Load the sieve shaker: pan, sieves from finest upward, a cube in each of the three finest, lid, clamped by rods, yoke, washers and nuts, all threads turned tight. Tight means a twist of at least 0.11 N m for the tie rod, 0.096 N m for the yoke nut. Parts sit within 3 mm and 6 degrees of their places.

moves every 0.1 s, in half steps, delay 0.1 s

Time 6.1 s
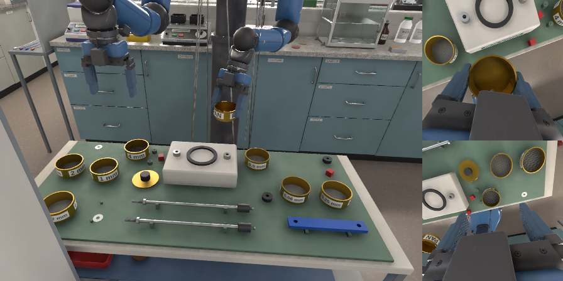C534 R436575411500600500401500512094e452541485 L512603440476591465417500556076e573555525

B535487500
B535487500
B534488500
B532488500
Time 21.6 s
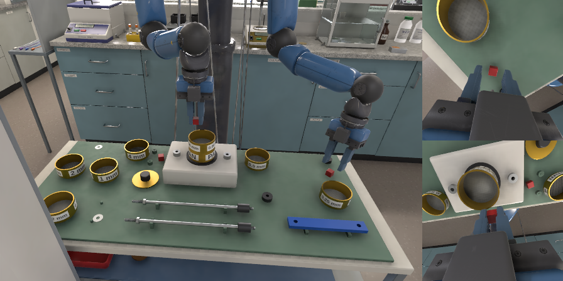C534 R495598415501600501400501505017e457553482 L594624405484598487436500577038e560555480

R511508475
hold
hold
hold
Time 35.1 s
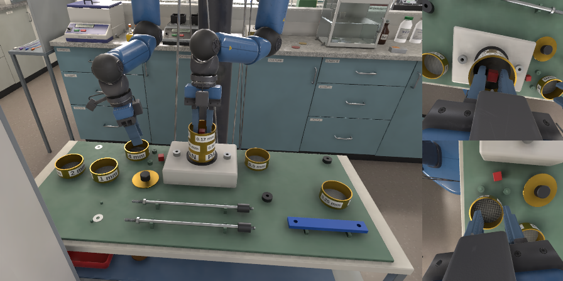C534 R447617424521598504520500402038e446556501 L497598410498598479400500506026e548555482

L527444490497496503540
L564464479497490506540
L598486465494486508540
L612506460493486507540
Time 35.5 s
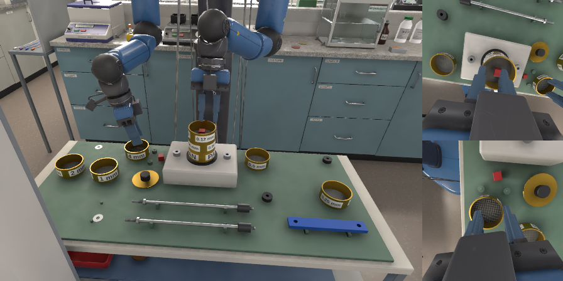C534 R447617424521598504520500402038e446556501 L506589406496597477400496501031e551555485

L613518461491488503540
L612530463492488500540
L609536463492490497527
L608542464493492496500
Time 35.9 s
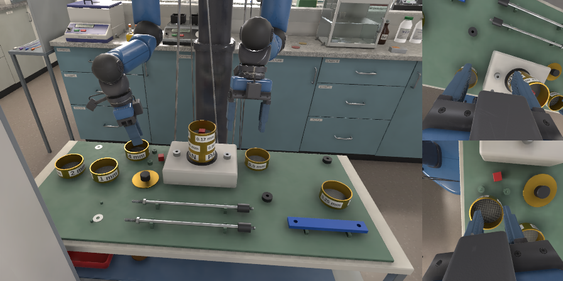C534 R447617424521598504520500402038e446556501 L531593397495596471401493492088e554556490

L608544464493492496500
L611546464492494494500
L611548464492494494500
L609550465493492493500
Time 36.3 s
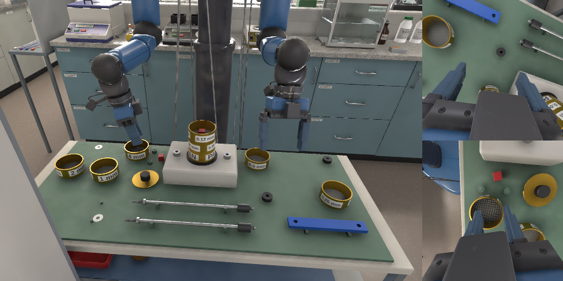C534 R447617424521598504520500402038e446556501 L555603390499594466401495488093e553556488

L606550465492492491500
L605550464490494493500
L601550468492494494500
L579542475494494494500
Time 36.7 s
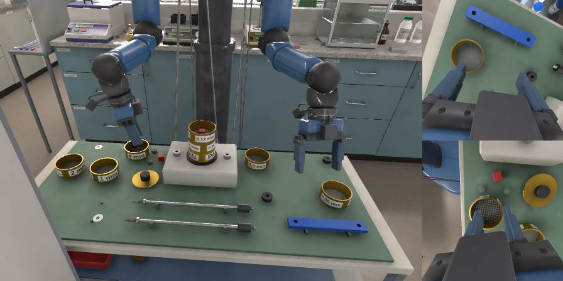C534 R447617424521598504520500402038e446556501 L578614382505592461401498483093e556555481

L555532482496496496500
L527516490
L509504497
hold
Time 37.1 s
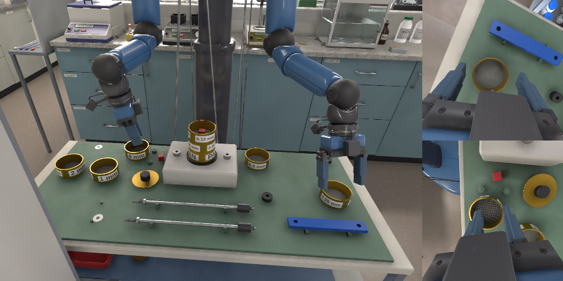C534 R447617424521598504520500402038e446556501 L588620378508591459402500481093e558555478

L499500501
hold
hold
L499516501
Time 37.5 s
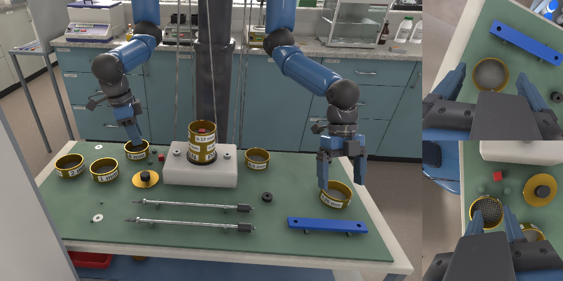C534 R447617424521598504520500402038e446556501 L588620379508591459402500481093e558555478

L499532504500498500500
L499540504
L499542501
L500534500
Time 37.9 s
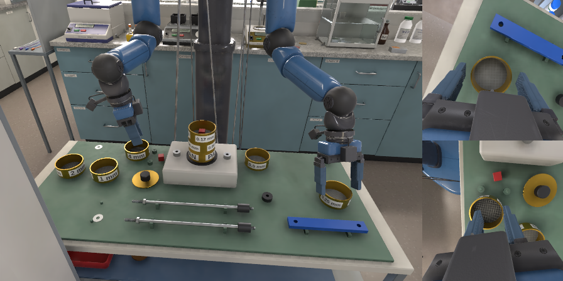C534 R447617424521598504520500402038e446556501 L588627379508591459402500480093e558555477

L500522500500500500460
L500510500500500500460
L500502500500500500460
L500498500500500500460
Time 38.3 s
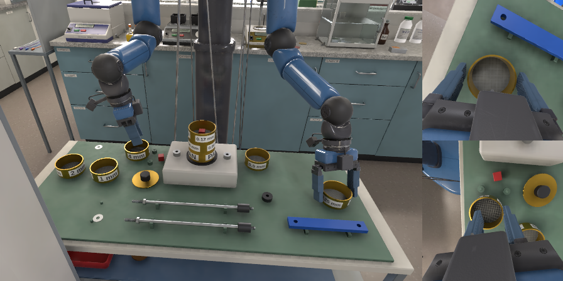C534 R447617424521598504520500402038e446556501 L588631379508591459402500480078e558554476

L500498500500500500490
L500498500500500500490
L499494501500500500490
L490478504
L474460508
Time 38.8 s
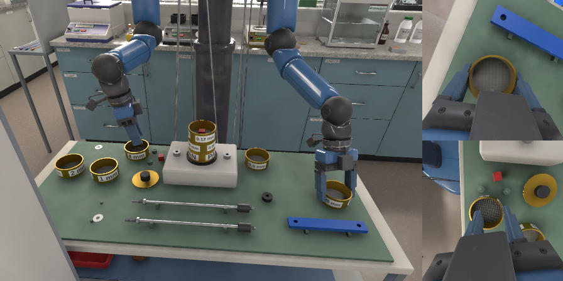C534 R447617424521598504520500402038e446556501 L587630379508591459402500480075e558555477

L443442517499502501500
L415432528
L399430532
L397432532500502503500
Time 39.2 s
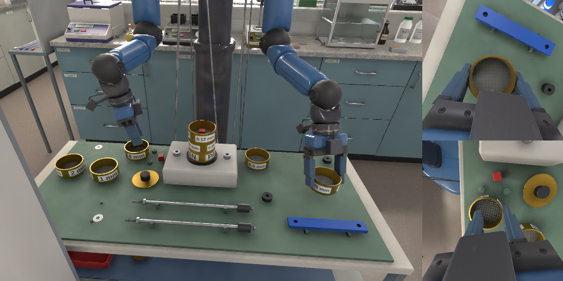C534 R447617424521598504520500402038e446556501 L573617384508591458402499480075e554556488

L397434532
L397436532500502503500
L395438530500502503500
L395438530501502504500
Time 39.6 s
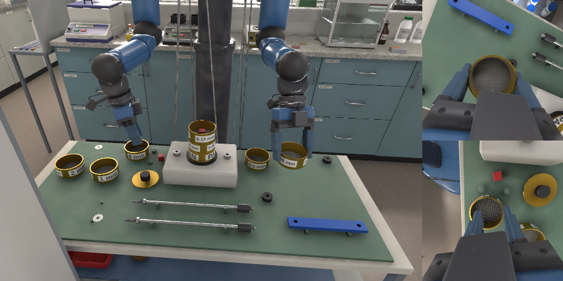C534 R447617424521598504520500402038e446556501 L551603391506591458402498482075e554555496

L392440533
L391444535501502501500
L388452535500504500500
L385460535500506500500
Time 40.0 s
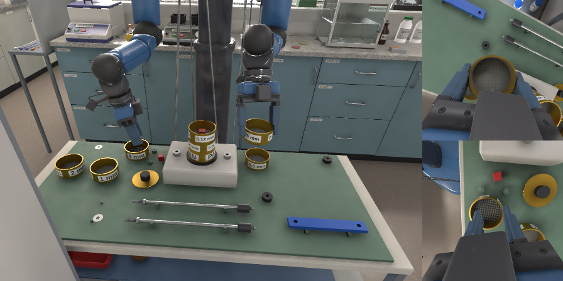C534 R447617424521598504520500402038e446556501 L527590399505591458402497483075e555555494

L382474535501506499500
L385488535500506497500
L406500530500506497500
L433506521501506499500
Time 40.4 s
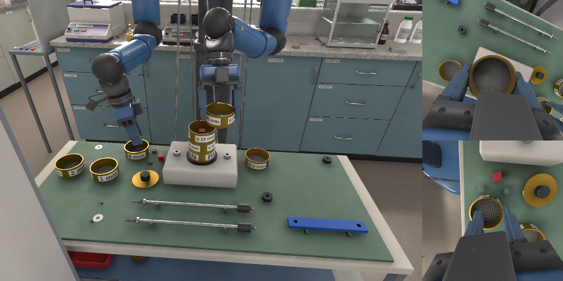C534 R447617424521598504520500402038e446556501 L503586407505591458401499487075e551555487

L465504510
L489502503
L499500501
hold
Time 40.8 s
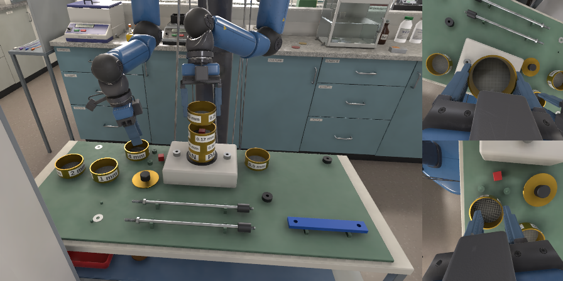C534 R447617424521598504520500402038e446556501 L496586409505591458401500489075e549555486

hold
hold
L500510500
L503522500499500499500
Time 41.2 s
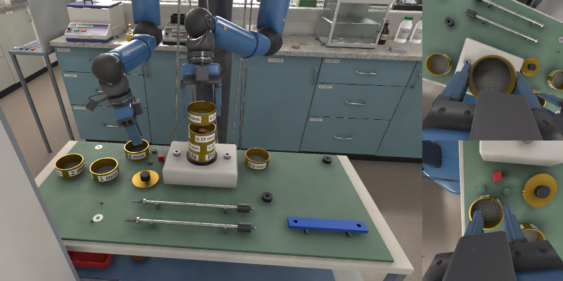C534 R447617424521598504520500402038e446556501 L496587409504591458401500489075e550555486

L503528500
L501526501
L501520501
L500512500
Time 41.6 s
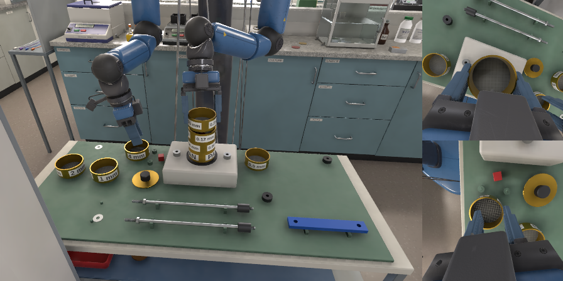C534 R447617424521598504520500402038e446556501 L497593409505591458401500489075e551555487

hold
L499500501500500500518
hold
hold
hold
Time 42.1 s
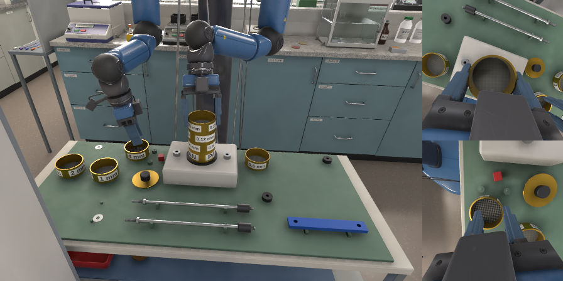C534 R447617424521598504520500402038e446556501 L497594409505591458401500489075e551555487

hold
hold
R503500500 L500496500
R518500499501502501500 L500478500
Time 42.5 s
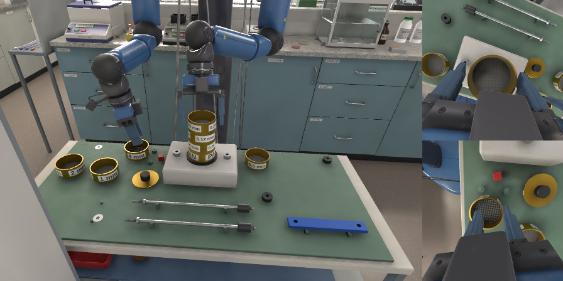C534 R447617424521598504520500402038e446556501 L497594409505591458401500489093e551555487

R541502499503504500500 L500456500
R566512496503504500500 L503440500
R579522495501504499500 L508436503501504501500
R561530493499498499500 L537454517503518506500
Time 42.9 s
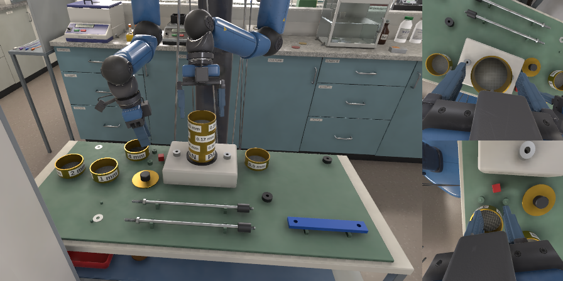C534 R458619423520598506518502402038e447555500 L497583409505591458401500489093e549555486

R534532495497494500500 L569482536504534510500
R516520499497496500500 L590508543503544511500
R504506501497498500500 L596526543501546510500
L589548533500542506500
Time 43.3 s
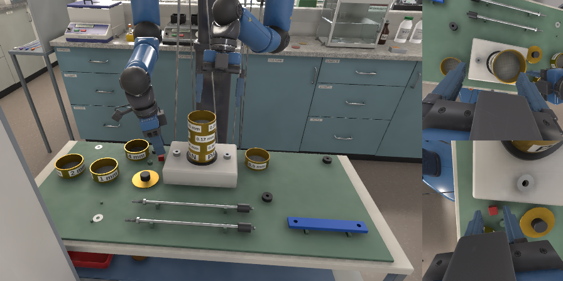C534 R465624422520598505520500402038e447555499 L512581416487591462402493516093e562554505

L578570519496536501500
L566588505494530497500
L558600493496526493500
L551604486496524490500
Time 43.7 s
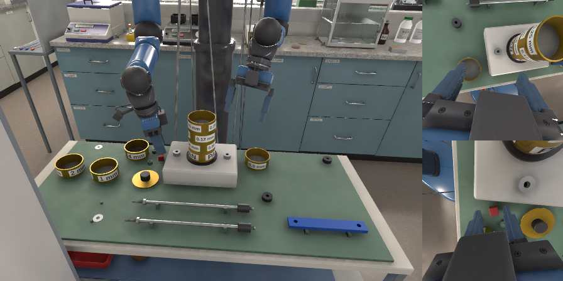C534 R464624423520598504520500402038e447555499 L529598419476590464409492541093e558551518

L545600486494522491500
L537580492494516491500
L524556496496510493500
L511528497499506496500
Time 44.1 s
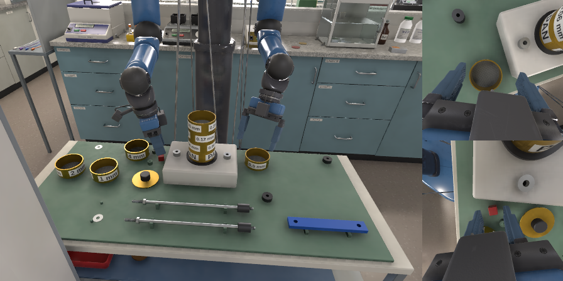C534 R464624422520598504520500402038e447555499 L538617417476590464416499554093e554552516

hold
L500498500
hold
hold
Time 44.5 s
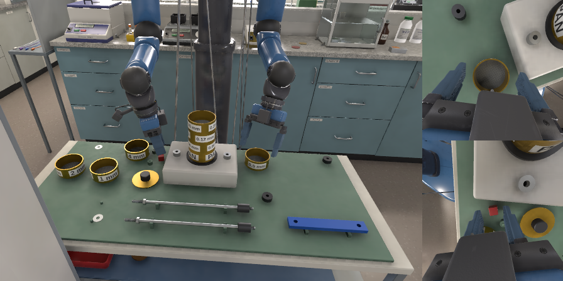C534 R464624423520598504520500402038e447555499 L539619416477591465417500555093e554552516

hold
R500512500500502500500
R500526500
R499534501500502500500
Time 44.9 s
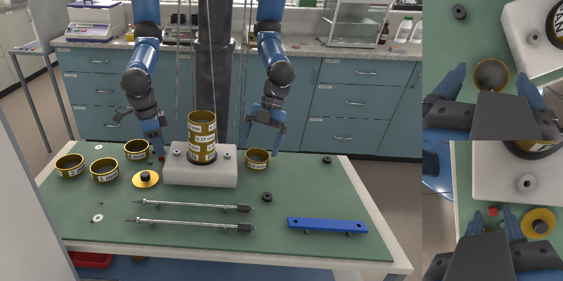C534 R464627423520598504520500402038e447555499 L539619416477591465417500555093e554552516

R500532500
R500524500
R500516500500500500471
R500508500
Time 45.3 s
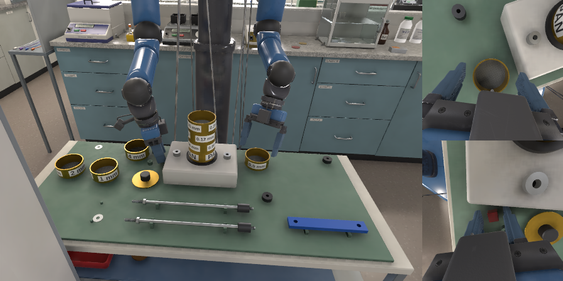C534 R464633423520598504519500402038e447555497 L539619416477591465417500555093e554552516

hold
hold
hold
hold
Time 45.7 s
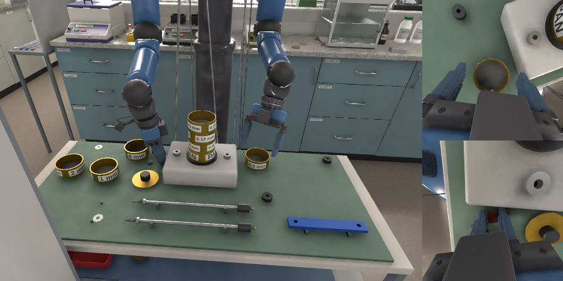C534 R464633423520598504519500402017e447555497 L539619416477591465417500555093e554552516

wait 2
R500496500500502500500
R499476499500506500500
R499452499500516503500
R500422494501542507500
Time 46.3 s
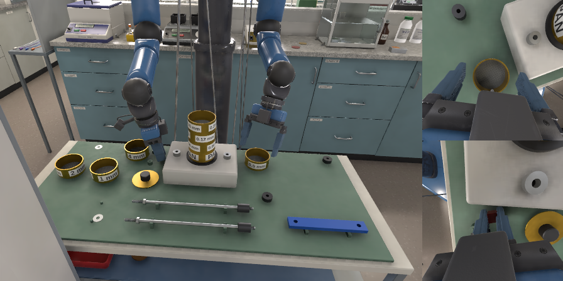C534 R464630422520598503515500401017e447555499 L539619416477591465417500555093e554552516

R504400490501568510500
R516390487501580510500
R527388487500580506500
R537390486497580503500
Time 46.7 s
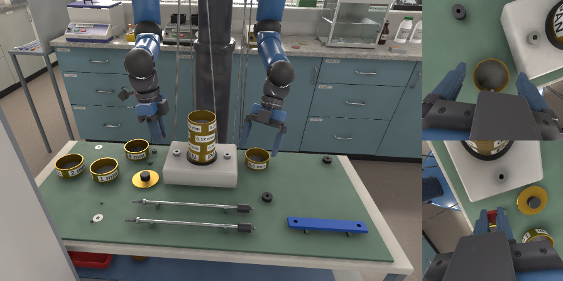C534 R466608420513599495465500406017e447556502 L539619416477591465417500555093e554552516

R545394483496580501500
R560402481496584499500
R572416476494590494500
R586448471493592493500
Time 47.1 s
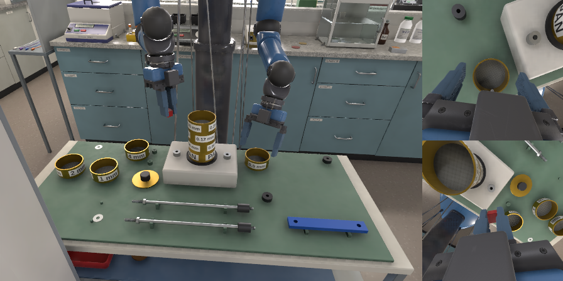C534 R477586416506599485417497445017e450555495 L539619416477591465417500555093e554552516

R594478470494588494500
R579500475497570494500
R555512482497546494500
R526512492497524497500
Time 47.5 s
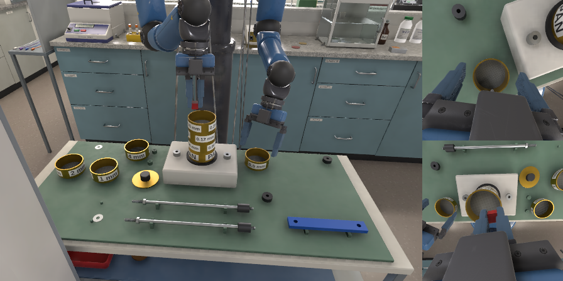C534 R495582410499598480400499499017e457553485 L539619416477591465417500555093e554552516

R507504499
hold
hold
R497516500 L500516503
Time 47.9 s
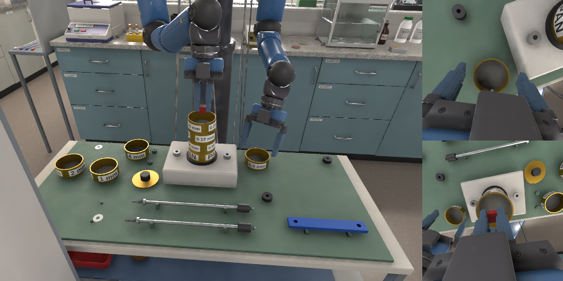C534 R497583410498598479400500506017e458553485 L539619416477591465417500555093e554552516

R496532501 L503532506
R499540501501500499500 L501542504
R500540500 L500544503
R499532501 L499534501
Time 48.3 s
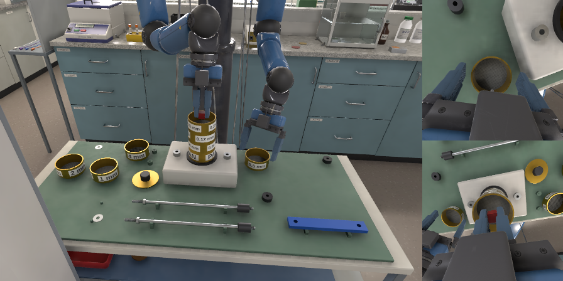C534 R497590410499598480400500506017e456554487 L539627417477591465417500555093e554552515

R499522501 L500522500
R500510500 L500510500
R500502500500500500510 L501502501500500500460
R500500500500500500509 L500500500500500500460
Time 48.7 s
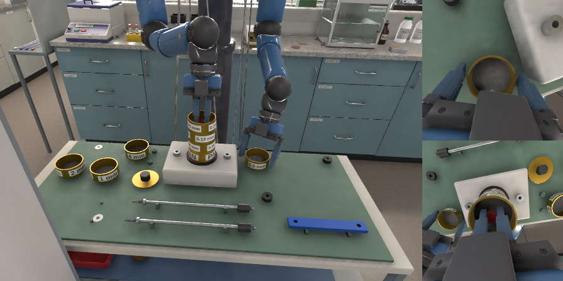C534 R497594410499598480400500506017e456554488 L539631417477591465417500555093e554552514

L500500500500500500460
hold
hold
L500498500500500500460
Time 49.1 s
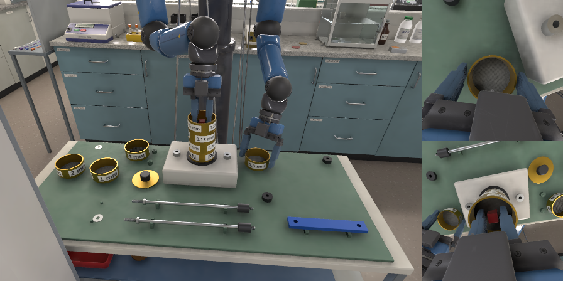C534 R497594410499598480400500506026e456554488 L539631417477591465417500555076e554552514

L500500500500500500490
L500500500500500500490
R500496500 L500494500500500500490
R500478500 L500474500
R497458500 L500448497
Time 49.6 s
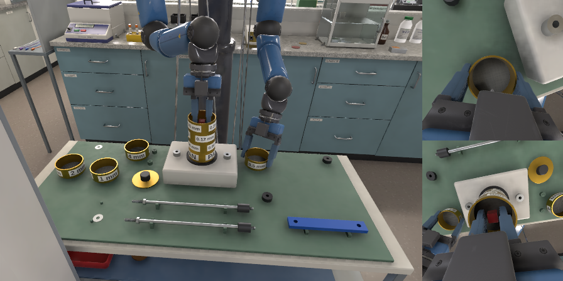C534 R497593410499598480400500506026e456554488 L539630417477591465417500555076e554552514

R490444499499502499500 L492416494500500503500
R477442494496504496540 L480390491
R442460487493508490540 L466382491499500504500
R407484480490514484540 L455384491500500506500
